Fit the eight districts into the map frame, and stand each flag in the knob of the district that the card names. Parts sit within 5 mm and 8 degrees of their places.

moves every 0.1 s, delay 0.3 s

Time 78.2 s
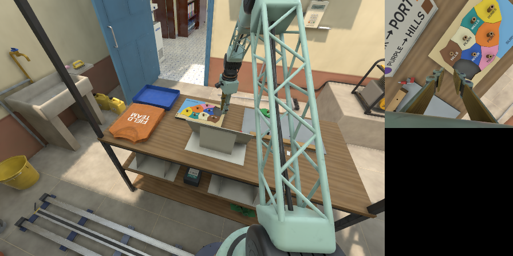C546 R560682473500600500482500598032e554513391

R558499509
R557500509
R557502510
R557503510
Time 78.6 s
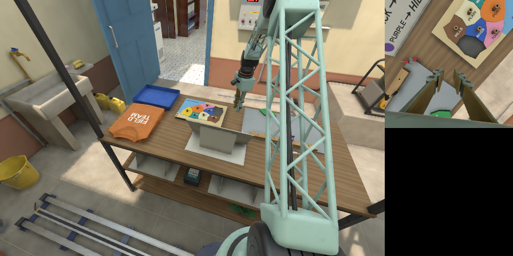C546 R584681477499600499482500598032e569517391

R557504510
R557505510
R557507510
R556509510
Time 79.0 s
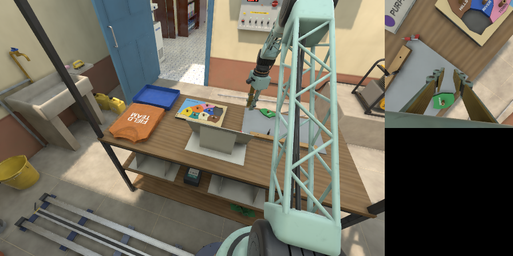C546 R608681481499600499482501598032e583523392

R551512509
R544514508
R530515506
R517513503
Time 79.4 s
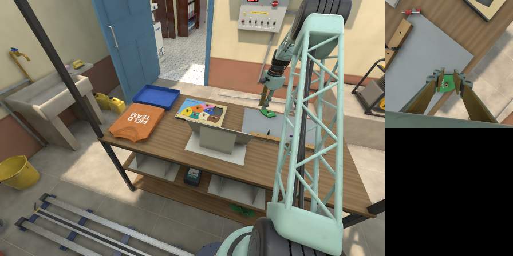C546 R631684484499600499482501598032e597534393

R506508502
hold
hold
hold
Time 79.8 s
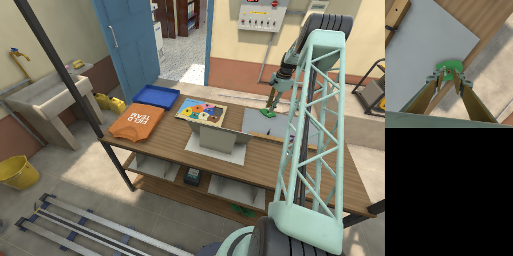C546 R645689486498600499482501598032e606544394

hold
hold
R498507499
R496514499
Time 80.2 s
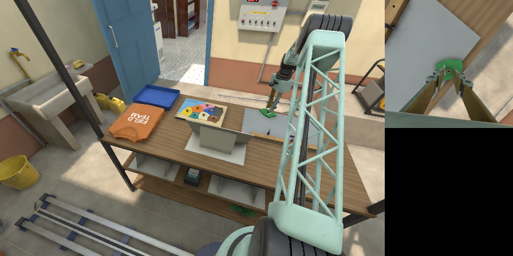C546 R646690487500600500482500598032e605544394

R497517499
R499512500
R500505500
hold
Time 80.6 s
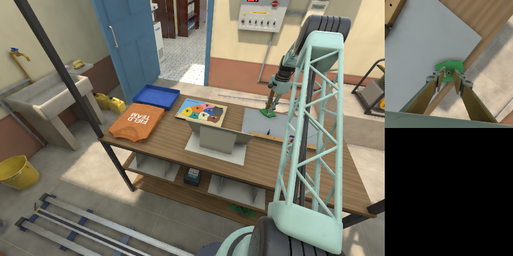C546 R645694486500600500482500598032e605545395

hold
hold
R500500500500500500468
hold
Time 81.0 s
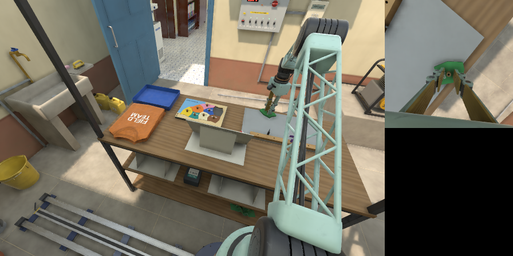C546 R645696486500600500482500598032e605547395

hold
hold
hold
hold
hold
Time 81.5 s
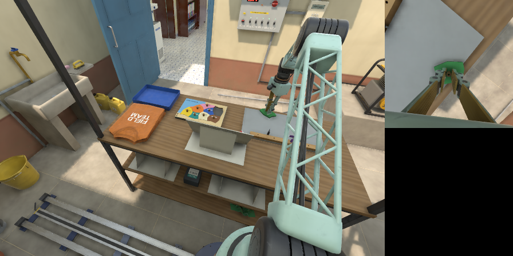C546 R644696486500600500482500598014e605547395

hold
R499490500
R496480500500499500500
R482472501500492500500
R467473501499483500500
R458478501499474499500
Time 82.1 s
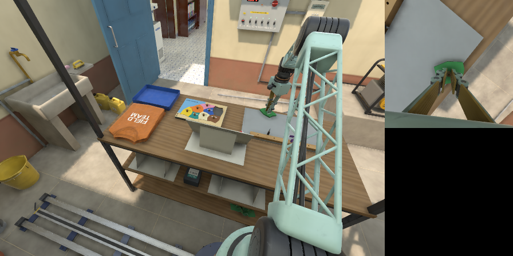C546 R644695486500600500482500598013e605546395

R456484501499468500500
R457491502499465500500
R456493502498464501500
R456493501499464501500
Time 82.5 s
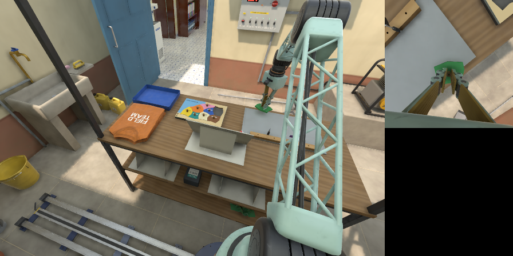C546 R633684487501600501461499592013e597535394

R455496501499465501500
R455497501499465501500
R456497502499465501500
R456499501499464501500
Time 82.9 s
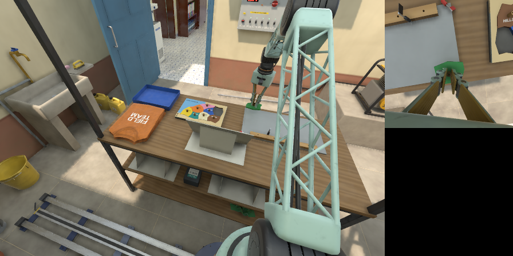C546 R612680488501600500416501555013e586529394

R456500501500464501500
R455501502500465501500
R455501502499465501500
R455502502499465500500
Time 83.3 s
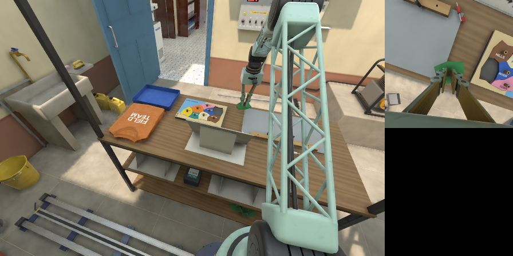C546 R594680489501600500400501505013e575526395

R455503501500465501500
R455504501500465501500
R456506502500466501500
R457509501500473501500
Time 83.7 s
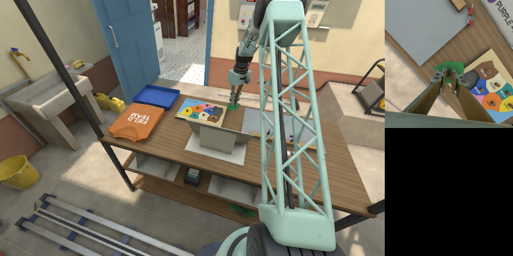C546 R575680490501600500411501455013e564524396

R461512501500482501500
R472513501500490501500
R485512500
R495507500
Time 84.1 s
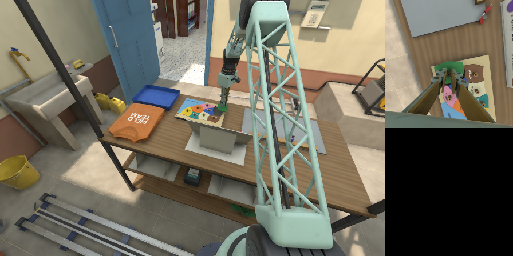C546 R557683491501600500438500421013e553525398

hold
hold
R500499500
hold
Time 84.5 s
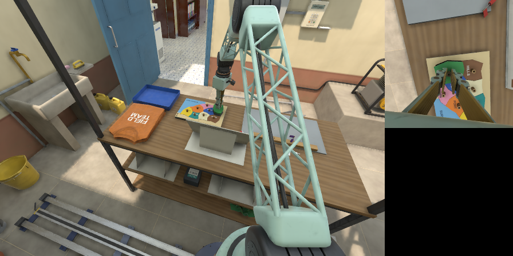C546 R551687491500600500443500418013e548528400

hold
hold
R500506499
R500512499
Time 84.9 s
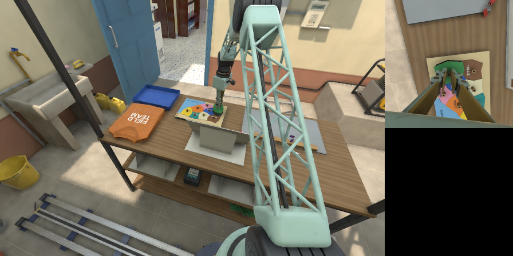C546 R551687491500600500443500418013e548528400

R500514499
R500510500
R500508500
R500509500
R500507500
